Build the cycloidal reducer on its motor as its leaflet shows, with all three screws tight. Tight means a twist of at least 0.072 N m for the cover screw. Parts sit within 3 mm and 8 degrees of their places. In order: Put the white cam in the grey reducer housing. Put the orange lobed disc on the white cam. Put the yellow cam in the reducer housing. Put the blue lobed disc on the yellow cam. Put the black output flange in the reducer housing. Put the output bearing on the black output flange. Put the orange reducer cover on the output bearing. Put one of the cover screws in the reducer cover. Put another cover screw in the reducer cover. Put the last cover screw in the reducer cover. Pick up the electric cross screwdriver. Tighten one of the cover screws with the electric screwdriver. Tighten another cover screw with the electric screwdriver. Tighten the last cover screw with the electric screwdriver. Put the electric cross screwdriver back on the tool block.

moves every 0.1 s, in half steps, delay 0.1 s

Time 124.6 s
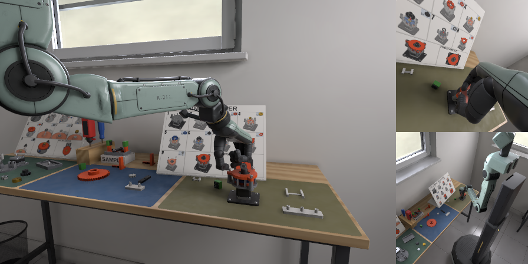C509 R524556415500600500578500563003t522540628i524573630m508552589r487548579e434495342

R500458500
R500458500
R500468500
hold
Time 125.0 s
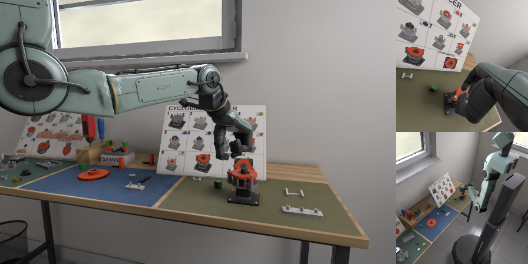C509 R524547415500600500578500563004t522540628i524573630m508552589r487548580e434495342

hold
R500500500
hold
Rt500499502i500502503m500500501
Rt500491511i498512513m499502514r500499506
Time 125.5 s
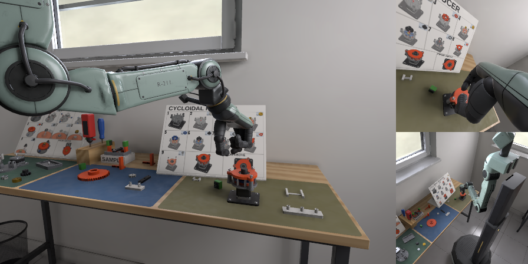C509 R524546415500600500578500563004t522540629i524573631m508552589r487548580e435495342

Rt501477519i497530519m498512537r499503531
Rt498457517i501543514m497545554r497526557
Rt499461509i503533505m498569543r495569556
Rt498472500i503517499m499559520r497567532
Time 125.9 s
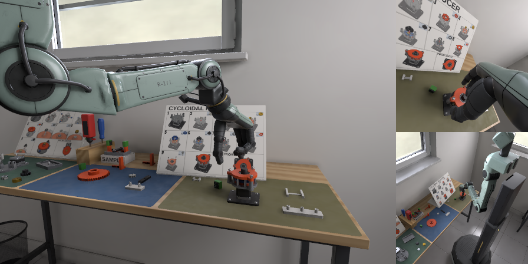C509 R524546415500600500578500563087t521499650i523617650m505594647r483576639e435495342

Rt498488498i504508499m500530503r500548507
Rm500510499r502520498
Rm500503500
hold
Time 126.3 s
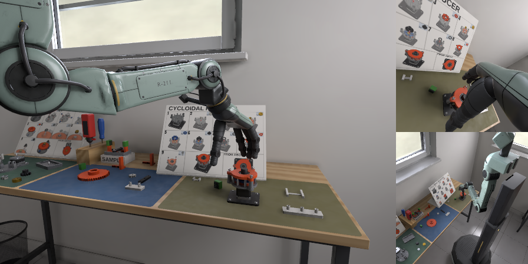C509 R524546415500600500578500563115t519487648i527625649m505625650r484625645e435495342

R500484500500498500500t500504501i500494501m500495500r500496500
R497454502500496500500t500507501i500490501m500491500r500492500
R489426509500494500500t500510501i500489500m500489500r500490500
R477410515501492502500t500510500i500490500m500489500r500490500
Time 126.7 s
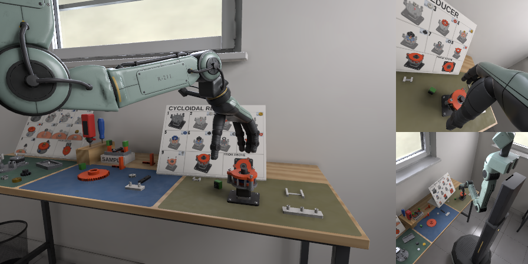C509 R523537416500600500576500565102t520494649i527615650m505617650r484618645e435495343

R462408526501490502500t500510500i500490500m500489500r500490500
R446418539498490501500t500510500i500490500m500489500r500489500
R433430547498490501500t500511500i500490500m500490500r500489500
R423444554500490500500t500511500i500496500m500495500r500490500
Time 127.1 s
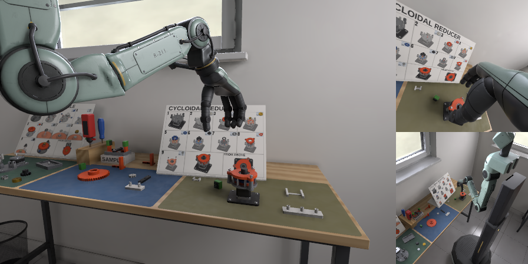C509 R512519423501600500571500570076t520507649i527602650m505603650r484604645e437495344

R417456556501490502500t500504500i500495500m500495500r500495500
R414466559500490503500t500503500m500496500r500497500
R411476561500490503500t500500499i500499500m500499500
R409482562500490503500t500505500i500498500m500499500
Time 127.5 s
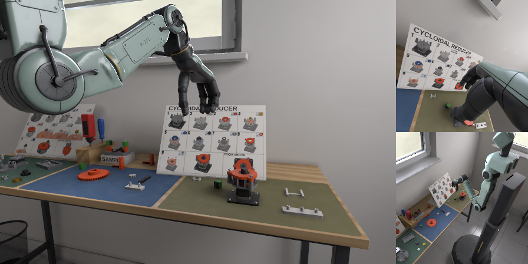C509 R493511436501600500566500575065t520513649i527598650m505598650r484598645e438495346

R409488562501490502500t500501500i500499500m500499500
R409492562501490502500t500502500i500498500
R409496562501490502500i501500500
R409500562500490503500i501500500
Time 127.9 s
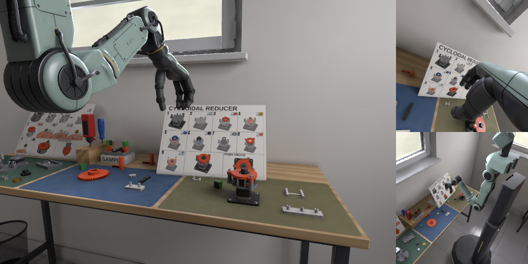C509 R473509449501600500561500579062t520516648i527596650m505597650r484598645e438495351

R409500562500488503500i500501500
R409500562501488502500
R409500562501490502500t500499500i499500500
R409500562501490502500
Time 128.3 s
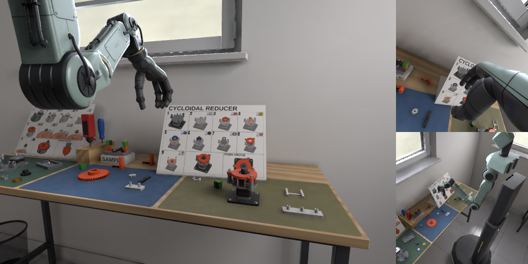C509 R453509463501600499554500584062t520516648i527597650m505597650r484598645e437493360

R411500561501490502500
R411500561501490502500
R410498560501490502500
R410498560501490502500
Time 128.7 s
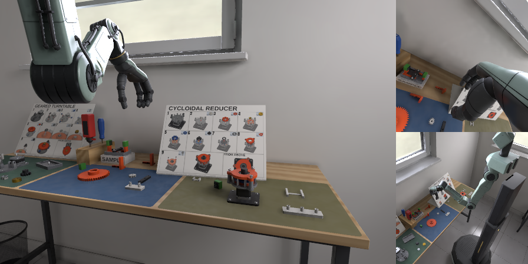C509 R433509476501600499548500588062t520515648i527597650m505597650r484598645e432491372

R411500561501490502500
R411500561501490502500
R411498561501490502500
R411498561501490502500
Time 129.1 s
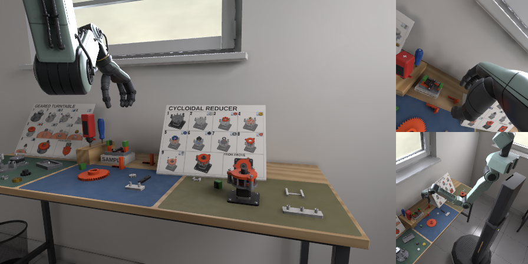C509 R413509489500600499541501591062t520515648i527597650m505597650r484598645e425486384

R411500561501490502500
R411500561501490502500
R412500563503490500500
R412498563503490500500
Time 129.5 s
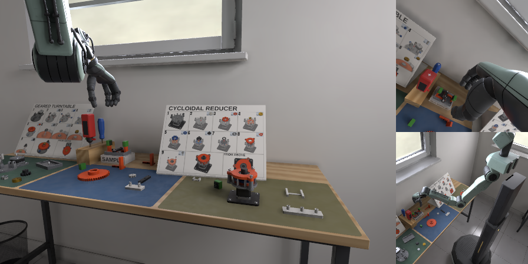C509 R393509503501600499535501594062t520515648i527597650m505597650r484598645e416477397

R412498560501490502500
R417500556501492502500
R433508547502492503500
R456520531
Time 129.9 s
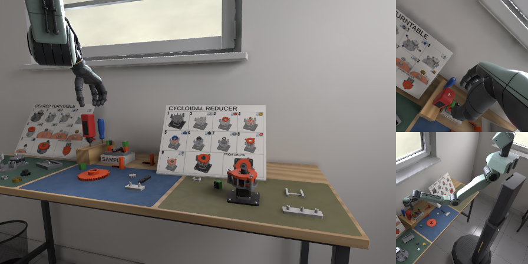C509 R375510515500600499528501596062t520515648i527597650m505597650r484598645e406466408

R481522515503498500500
R496512505
hold
hold
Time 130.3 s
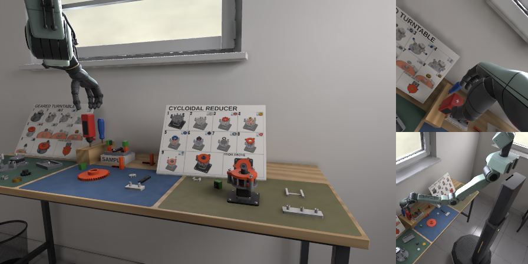C509 R372513517500600500527500596062t520515648i527597650m505597650r484598645e405464409

hold
hold
R506518495500502500500
R510536490500504500500
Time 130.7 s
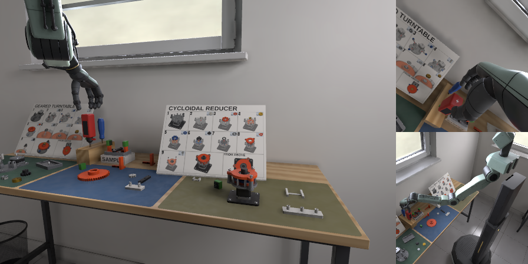C509 R372514517500600500528500596062t520515648i527597650m505597650r484598645e405465409

R508556491
R503566498
R500564500
R498552501
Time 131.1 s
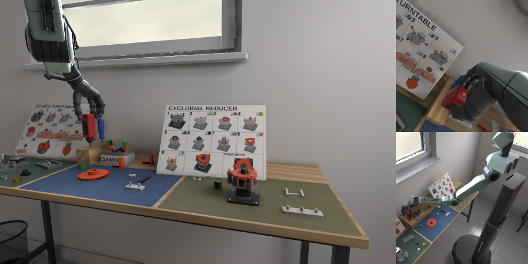C509 R373528515500600499529500596062t520515648i527597650m505597650r484598645e406466408

R500538500
R502530499
R502524499
R500518500
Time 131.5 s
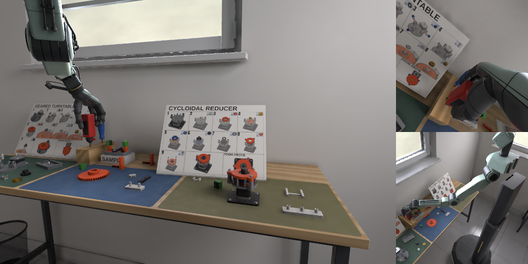C509 R373535515500600500529500596062t520515648i527597650m505597650r484598645e405465408

R500510500
hold
hold
hold
Rt500504500i500497500m500497500r500497500
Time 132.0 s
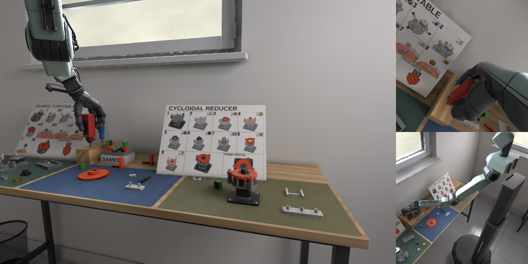C509 R373536515500600500529500596062t520515648i527597650m505597650r484598645e405465409

Rt500505500i500495500m500495500r500495500
Rt500505500i500495500m500495500
Rt500504500i500495500m500495500r500495500
Rt500504500i500495500m500495500r499495500
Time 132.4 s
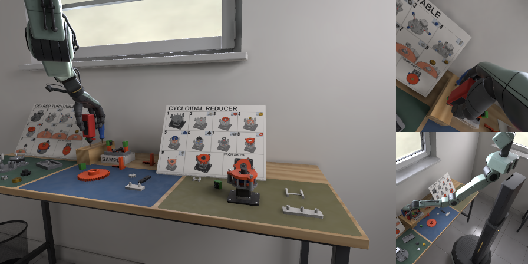C509 R373536516500600500529500596052t520521648i527591650m505591650r484593645e405465409

Ri500495500m500495500r499495500
Rt500503500i500495500m500495500r500495500
Rt500503500i500495500m500495500r500495500
Rt500503500i500494500m500495500r500495500
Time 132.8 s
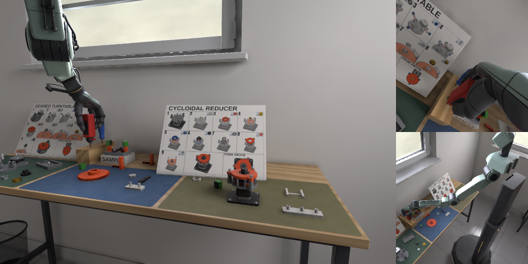C509 R373536515500600500529500596041t520524648i527585650m505585650r484586645e405465409

Rt500504500i501494500m500495500r500495500
Rt500505499i500496499m500499499r500494500
Rt501520496i500490497m500496498
Rt503533491i499483495m500492497
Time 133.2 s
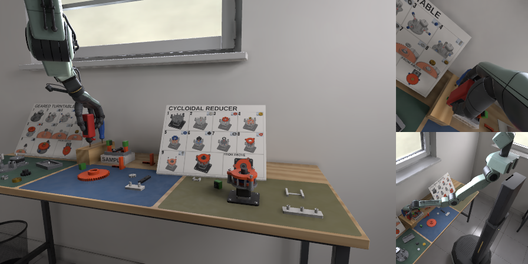C509 R373536515500600500529500596038t520526648i527582650m505583649r484579645e405465409

Rt503536489i500480494m501490497
R500494500t503536489i500478494m501488497r500499500
R500488500t503535489i500477493r500498500
R500472500m500487496
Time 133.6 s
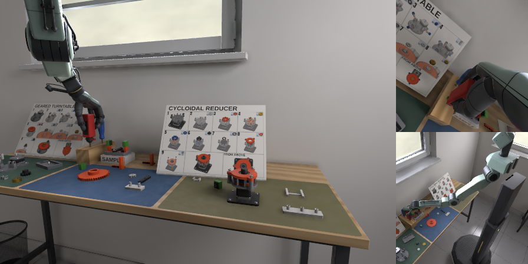C509 R373536515500600500529500596036t520528648i528582650m506584650r484578645e405466408

R500454500
R500442500
R500440500
R500442500
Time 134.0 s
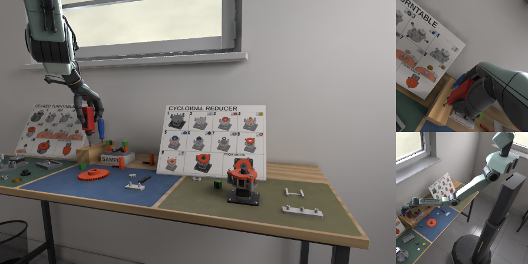C509 R373525515500600500529500596036t520528648i528582650m505584650r484577645e406467407

R500444500
R511440494500502500500
R531434484500506500500
R557444469498506501500
